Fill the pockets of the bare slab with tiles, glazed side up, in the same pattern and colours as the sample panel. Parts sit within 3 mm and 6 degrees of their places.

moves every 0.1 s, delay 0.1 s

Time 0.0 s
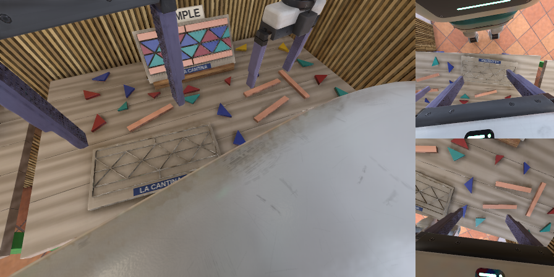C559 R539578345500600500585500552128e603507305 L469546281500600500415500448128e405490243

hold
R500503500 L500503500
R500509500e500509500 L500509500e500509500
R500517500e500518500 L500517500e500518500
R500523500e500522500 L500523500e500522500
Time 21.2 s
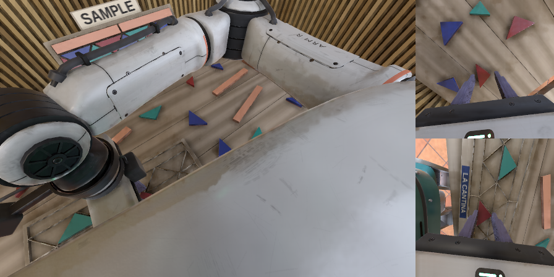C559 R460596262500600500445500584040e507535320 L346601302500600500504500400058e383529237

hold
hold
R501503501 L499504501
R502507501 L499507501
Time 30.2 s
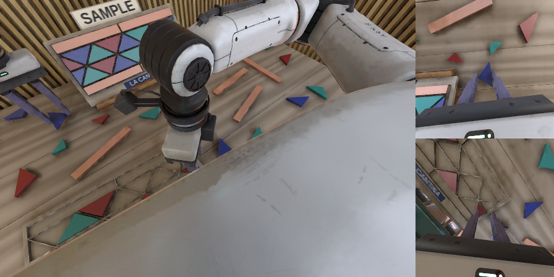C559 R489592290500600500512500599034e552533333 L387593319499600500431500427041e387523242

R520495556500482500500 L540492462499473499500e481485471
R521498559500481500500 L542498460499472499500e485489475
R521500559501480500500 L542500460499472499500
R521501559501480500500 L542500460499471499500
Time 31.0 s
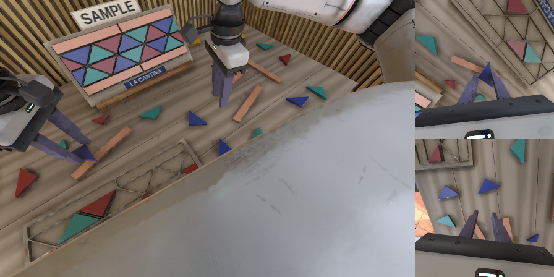C559 R505590337499600499459501591039e579535327 L420590288499600501503501400041e378515225

R520505559501480499500 L542502461499472499500
R519511554501482499500 L538506465499474499500
R515517546502485500500e495502502 L533509470499477499500
R510522532502490500500e497502501 L522512479500485499500
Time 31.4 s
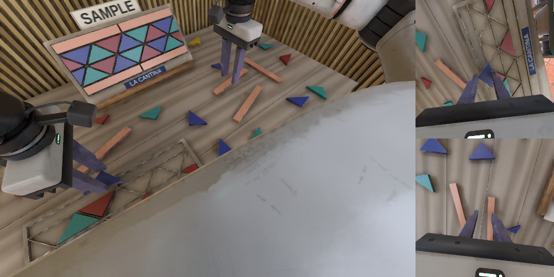C559 R514592362500600498435501576039e579535327 L437591271499600500543501410041e380511226

R504523516502495500500 L511512490500493499500
R500515506 L504509496
R499506502501499500500
hold
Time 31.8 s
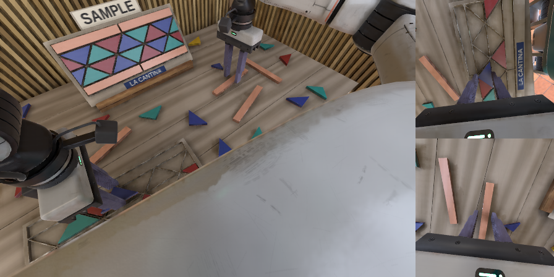C559 R517600371500600500428500569039e578537327 L444596265500600500555500417041e381512228

hold
R500504500 L501503500500499500500
R500507500 L501506500
R499506500 L501506500
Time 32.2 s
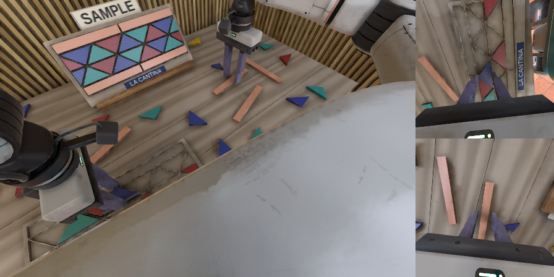C559 R517602371500600500427500569039e578537327 L444597265500600500556500417041e381512229

R499503500 L500505500
hold
R500501500500500500461 L500501500500500500510
L500500500500500500508
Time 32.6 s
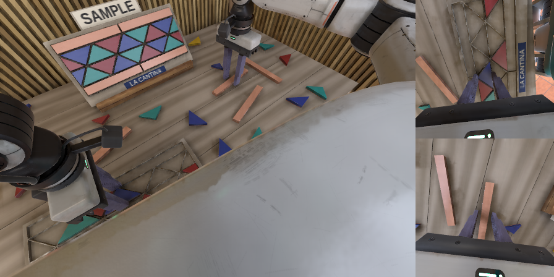C559 R517603371500600500427500569039e578538327 L444599265500600500556500417041e381513229

hold
hold
L500500500
hold
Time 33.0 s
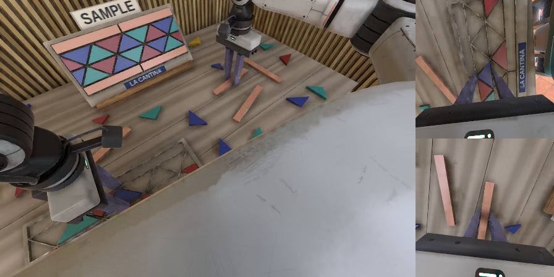C559 R517603371500600500427500569022e578538327 L444599265500600500556500417049e381513229

R500497500 L500499500
R499486498 L497491502500501501500
R495474494500501500500 L491483506501502501482
R488471483 L477481515502507503500
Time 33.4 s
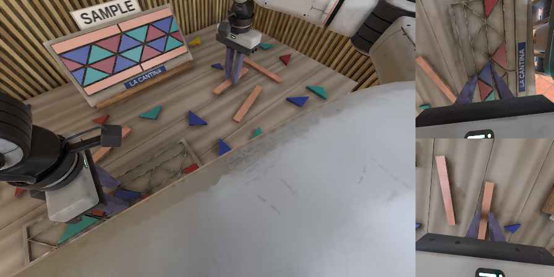C559 R517601371500600500427500569022e578537327 L444597266499600500556500417049e381512228

R480475471500502500500 L462484523503511506500e495494486
R474485463500503500500 L452491531504514507500e495496486
R471494458499503500500 L445496535504517509500
R470498456499503500500 L442498537503518510500
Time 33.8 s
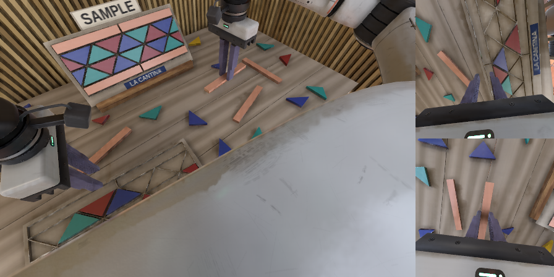C559 R509591360500600501430499571022e577534328 L429591275493600505542507410031e378510223

R470499456499503500500 L442499537503517510500
R469500457499503500500e479497507 L442500537503517511500
R469500457499503500500e475498506 L442500538502517511500e500502502
R470499456499503500500e472500506 L442500538502517511500e501500504
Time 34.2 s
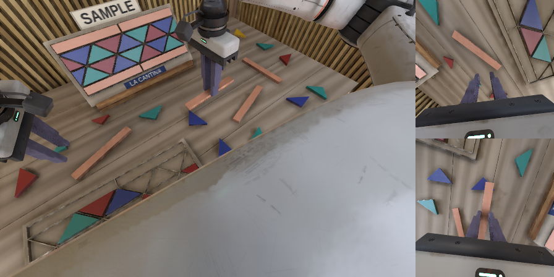C559 R494589338500600501434499575022e566533331 L400589293479597513512516402031e377512221

R470500456499503500500e469499506 L443499538502517512500
R470501457500504500500 L443500537501516513500
R470499457500504500500 L442499538500516513500
R470499457499503501500 L442498538500516513500e505505516
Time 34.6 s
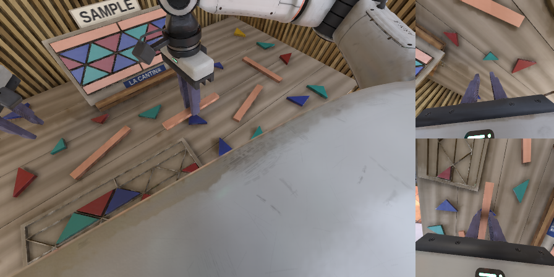C559 R481589319501600501438500578022e551533333 L375588310467592520484516403031e378514225

R469500456499503501500 L443499538500516513500e507505518
R469501456499503500500 L444500538500516513500
R470503457500503500500 L444503537499515514500
R473505462500503501500 L449508535499514513500
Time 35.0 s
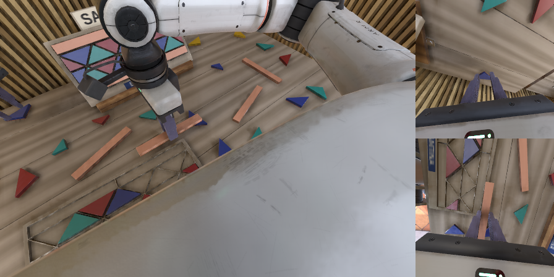C559 R467590299501600500442500581022e531533331 L349589325457586527460509409031e382520234

R478509468499502501500 L458514530499512511500
R486512479499501500500 L473517520499507508500
R493512490500501500500 L487518511500503505500
R497507496 L496511505
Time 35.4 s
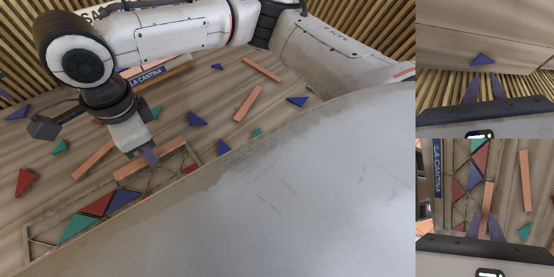C559 R459595287501600500444500583022e521536327 L333595336450581531447500415031e388529244

L500504502501501501500
hold
hold
L500507500
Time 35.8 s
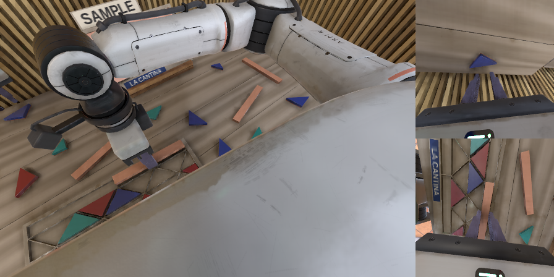C559 R458596287500600500444500583022e521536327 L333597336449580533446500416031e388530243

L500513499
L501513500
L501509500
L505505497
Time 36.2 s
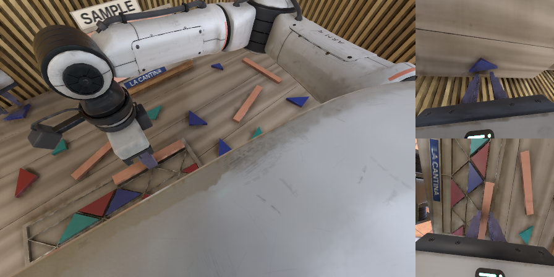C559 R458596287500600500444500583022e521536327 L333602336449580533446500416031e388532244

L509502494
L514499491
L519499488
L524500484
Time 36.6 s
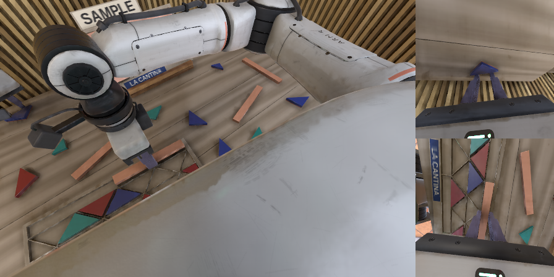C559 R458596287500600500444500583022e521536327 L338602333449579533446500416031e384529239

L527500482
L528500481
L527500482
L524501484
